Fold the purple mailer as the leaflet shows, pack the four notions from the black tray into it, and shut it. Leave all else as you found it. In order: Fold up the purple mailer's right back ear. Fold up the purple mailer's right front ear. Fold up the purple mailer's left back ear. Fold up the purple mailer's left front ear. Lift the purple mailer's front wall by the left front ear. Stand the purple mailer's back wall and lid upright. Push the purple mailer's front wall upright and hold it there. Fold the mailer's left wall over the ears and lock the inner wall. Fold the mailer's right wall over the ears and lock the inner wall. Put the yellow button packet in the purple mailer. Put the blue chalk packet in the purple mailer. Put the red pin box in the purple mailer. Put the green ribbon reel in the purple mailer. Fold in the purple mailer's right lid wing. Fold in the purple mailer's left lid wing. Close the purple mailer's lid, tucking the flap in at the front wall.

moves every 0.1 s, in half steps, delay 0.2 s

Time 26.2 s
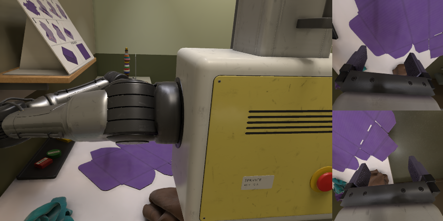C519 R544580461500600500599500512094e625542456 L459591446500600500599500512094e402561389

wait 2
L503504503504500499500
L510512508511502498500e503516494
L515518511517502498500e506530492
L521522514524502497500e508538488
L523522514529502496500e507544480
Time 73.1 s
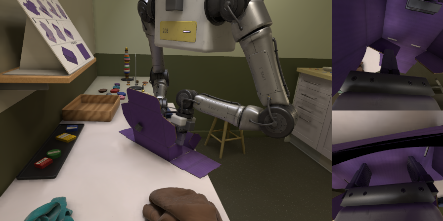C519 R495626492500600500429500570090e494566573 L517610463483597484570523567000e591563421

L503512500
L500510497
hold
hold
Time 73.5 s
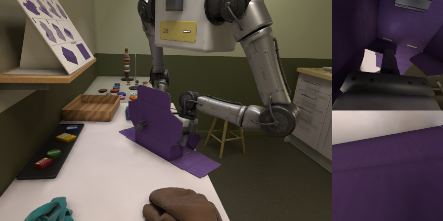C519 R495626492500600500429500570090e494566573 L518611464482597484570524568000e591563422

R501494504499502501500
R502472509496504504500
R505436514494504505500
R503414519494502508500
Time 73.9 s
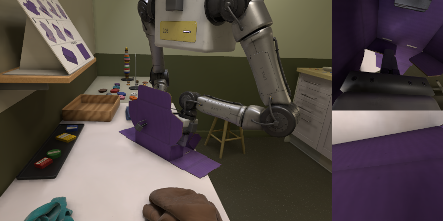C519 R495625493499600499429500571090e495566575 L518611464482597484570524568000e591563422

R498426521492502510500
R489450526491502511500
R472476544487502515500
R459494559484500518500e458452582
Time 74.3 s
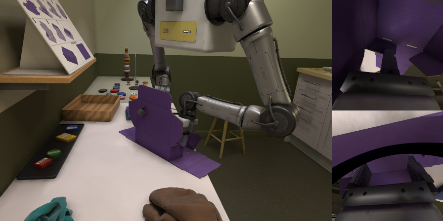C519 R495610497494600493431500572090e496561583 L518611464482597484570524568000e591563422

R460504560484500518500
R475512550484500518500
R504528543483500520500
R524542538482500522500
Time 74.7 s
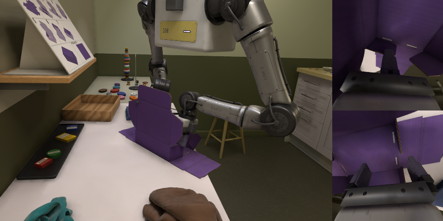C519 R488608509481597482431500572090e489551599 L518611464482597484570524568000e591563422

R528540528484500518500
R518530516491500511500
R497524500501500499500
R481520485513502488500
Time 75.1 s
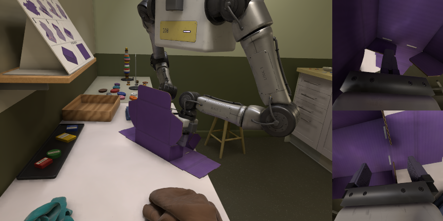C519 R492616516468590471431499572090e494545604 L518611464482597484570524568000e591563422

R471520475522502477500
R474520472528500469500
R474526472525498471500
R477526475521498478500e465540450
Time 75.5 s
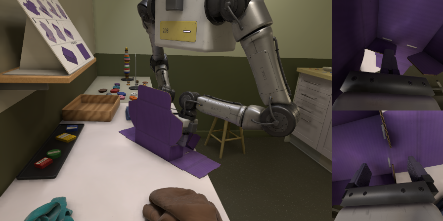C519 R489620514476595479432498573090e491550600 L518611464482597484570524568000e591563422

R481522482515500484500
R485518484508500488500
R491516490
R496514496 L500504497
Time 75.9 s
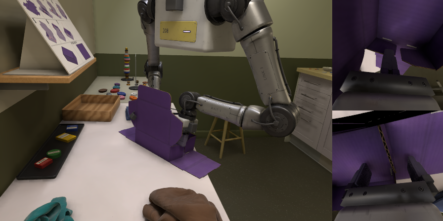C519 R484624508494600496431499572090e484559589 L518611464482597484570524568000e591563422

R500514500 L499492496
R503514503 L500478494500496500500
R503514503500500500500 L516480488506480497500
L536488478512458495500
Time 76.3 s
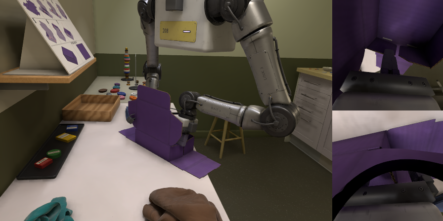C519 R483626507496600496431500572090e483559588 L518610463483597484570524568000e591563422

L563500462519430491500
L582510450523406490500
L587522445524396491500
L583534443522392494500
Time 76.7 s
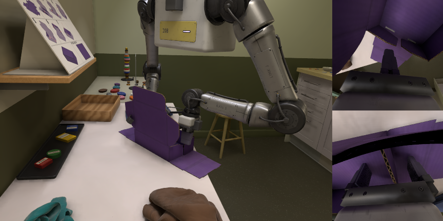C519 R483626507496600496431500572090e483559588 L527608457493599489538513591000e605556423

L573552441511392498500
L562568443504396499500
L544560457500418500500
L528540472500446500500
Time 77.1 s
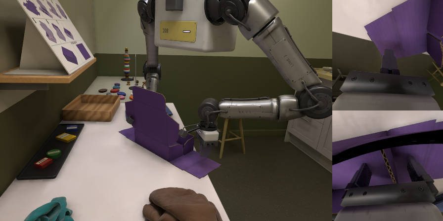C519 R483626507496600496431500572090e483559588 L544617445500600500461500592000e620545426

L515520484500472500500
L507508493500488500500
L503502497e499500496
Le499500493
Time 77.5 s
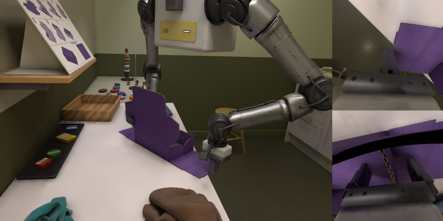C519 R483626507496600496431500572090e483559588 L549625439500600501431499572000e623544431

hold
hold
L506500503
L507502505
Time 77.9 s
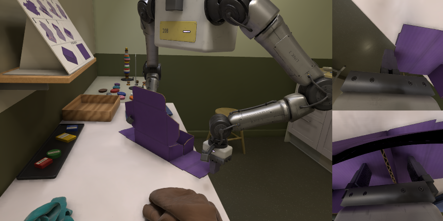C519 R483626507496600496431500572090e483560588 L549625439500600501431499572000e623544430

L507506505
L503512503
L498510504
L496506504
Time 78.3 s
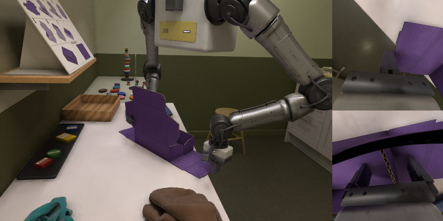C519 R483626507496600496431500572090e483560588 L550627440500600501431500572000e623544431

L496502504
L497500506
L495500507
L494498508
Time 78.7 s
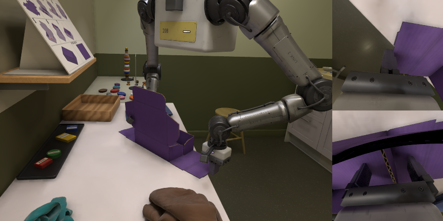C519 R483626507496600496431500572090e483560588 L549627441500600500431500572000e622545432

L494492508503498503500
L494486508507498507500
L492478510512500513500
L492474510516500518500
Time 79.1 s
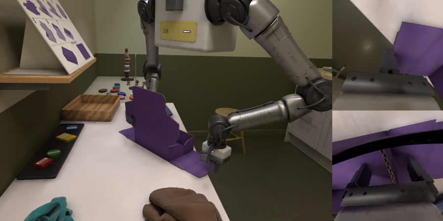C519 R483626507496600496431500572090e483559588 L549626441500600501430499572000e622545432

L491472511520500519500
L490470512522500521500
L487470515522498521500
L484472518523498522500
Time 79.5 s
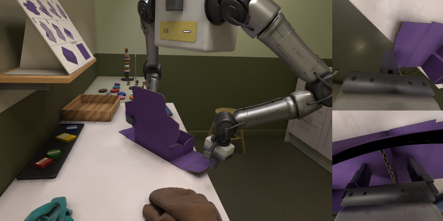C519 R483626507496600496431500572090e483559588 L548620442487598514432481571000e626538425

L479474525530500530500
L475478529535500536500
L475486529538500536500
L476498524537500534500
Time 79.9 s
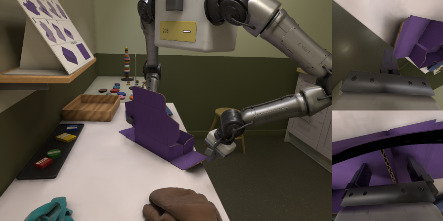C519 R483626507496600496431500572090e483559588 L544615446468589533439454564000e628532416

L481516518526498525500
L482532519515498516500
L478542523509500510500
L484542518505500506500
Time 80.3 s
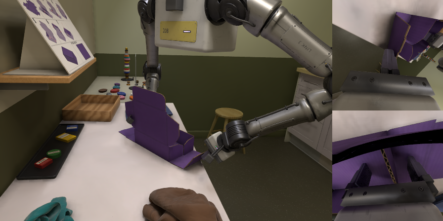C519 R483626507496600496431500572090e483559588 L540618450452573549449432552000e622533406

L490532512
L495518510500500500540
L494498508501500501540
L494484508503500503540
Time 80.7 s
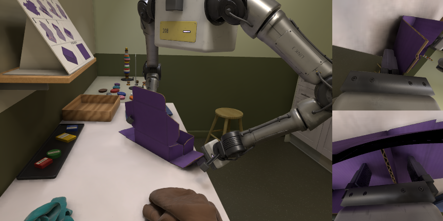C519 R483626507496600496431500572090e483559588 L538624452451571551451429551000e618538406

L491474511504500504540
L486470518504500504540
L479472525504500504540
L479472525503500503500
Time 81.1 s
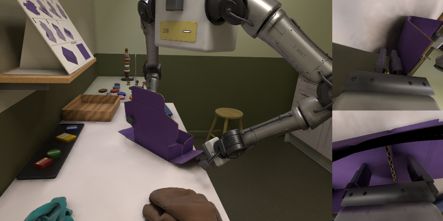C519 R483626506496600496431500572090e483559588 L536620454449568552452427549021e619536405

L476474527
L472478531
L469480534496500496500
L467478535491500490500
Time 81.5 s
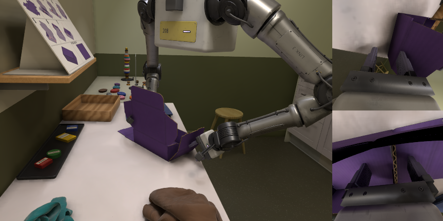C519 R483626506496600496431500572090e483560588 L531614459448567553453426548052e620539411

L464478538488500487500
L463480539486500488500
L463488539485500487500
L467500535481500482500
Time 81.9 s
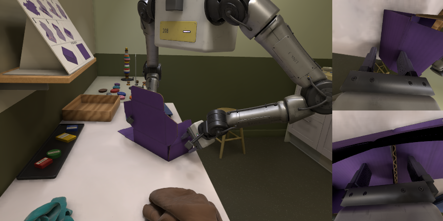C519 R483626506496600496431500572090e483560588 L523610467454575548448434554052e619546427

L478516526470500470500
L488528514459500461500
L497526503462498464500
L504522496473498473500
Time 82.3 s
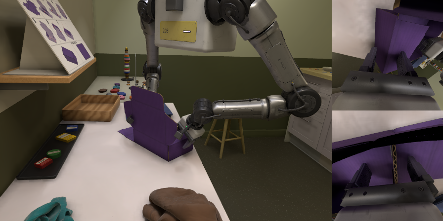C519 R483626506496600496431500572090e483560588 L519612472471591530437458565052e612555446

L506514495485500484500
hold
hold
L504512499492502491500
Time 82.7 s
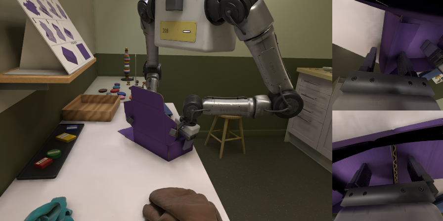C519 R483626506496600496431500572090e483560588 L519614471483597518432475569052e607558452

L507520496481502482460
L509528495470500470460
L510534493465500464460
L509532495469502469500
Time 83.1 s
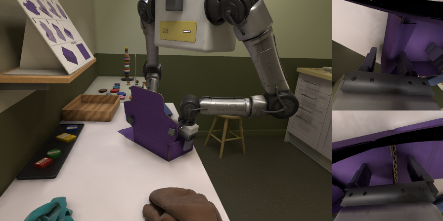C519 R483626506496600496431500572090e483560588 L520617471494600506430492571052e603560456

L510524493480502478460
L516520488488500487468
L521520481
L524520478500500497500
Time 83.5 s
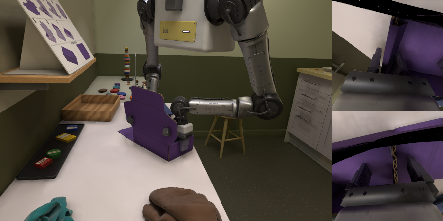C519 R482626507496600496431500572090e484560587 L519620471507599491431511571026e596563461

R507502496 L503500500496500496500
hold
R503502497 L495504507
L500508500493498493497
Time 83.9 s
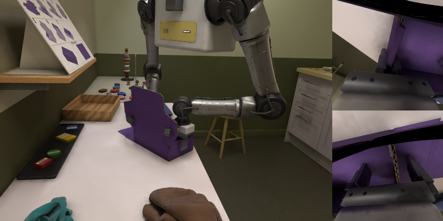C519 R483626506496600496431500572090e483560587 L520619471504600494431507572010e598563461

hold
hold
R499504501
R500508503
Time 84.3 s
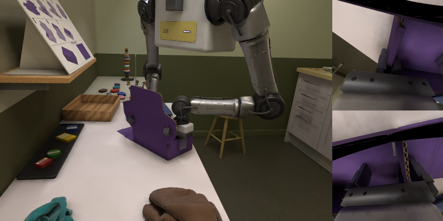C519 R483626506496600496431500572090e483560587 L519619471504600495431507572010e598563461

R498512504
R498516507
R498518507 L509516492488500487500
R498518507503500503500 L515528487481498479500
L519528482481498479500
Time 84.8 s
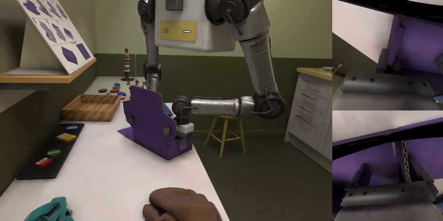C519 R483626506496600496431501572090e483560587 L519619471504600494431507572010e597563461

L521526481485498481504
L522526480489498485500
L522526480495498491500
L521526481500498497500
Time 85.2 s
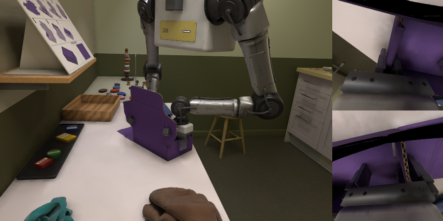C519 R483626506496600496431500572091e484560587 L519619471506600493431509572011e597563461

L519526482503498500500
L519526482501498499500
hold
hold
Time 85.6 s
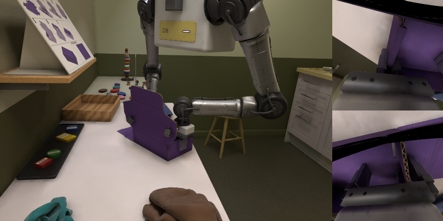C519 R483626506496600496431500572091e484560587 L519620471500600499430501572009e600562459

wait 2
L510522488496500493510
L503520492
L499520493
L499524493
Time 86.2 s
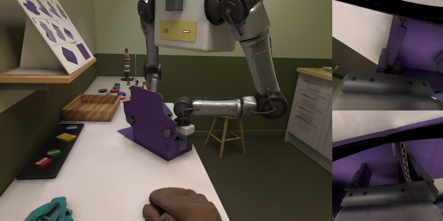C519 R483626506496600496431500572091e484560587 L519620471501600498431502572009e599562460

L499528493497500494503
L503514500500500497491
L504508502
L503510500
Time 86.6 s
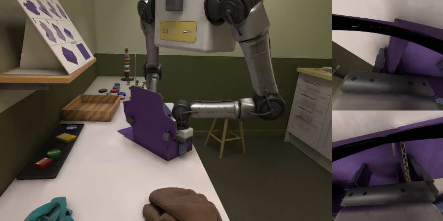C519 R483626506496600496431500572091e483560587 L519623470503600497431504572019e597563460

L501512501
L501516501
L503520500
L504522499
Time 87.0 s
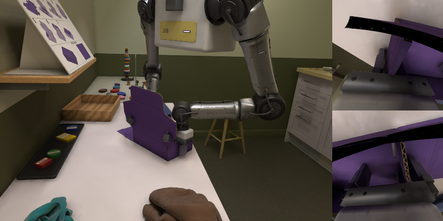C519 R483626506496600496431500572091e483560587 L519624470503600497430504572019e597563460

L504522499
hold
hold
hold
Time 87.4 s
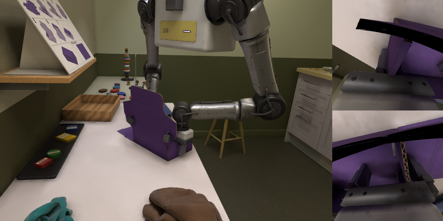C519 R483626506496600496431500572091e483560587 L519625471501600498430502572010e597563460

hold
L504520499496500496540
L504518499497500497540
L504514499497500497540
R498514507 L504508499496500496540
R498500507 L503504500497500497540
R495478510 L501502501499500499540
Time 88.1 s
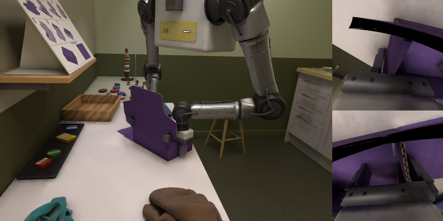C519 R483626506496600496431500572091e483560587 L519624470502600498430503572027e597563460

R492442510 L498500504499500499540
R490416509499500501460 L497500506499500499540
R490420509500500500460 L493500507497500497500
R490440512500500500460 L490500509495500494500e480506505
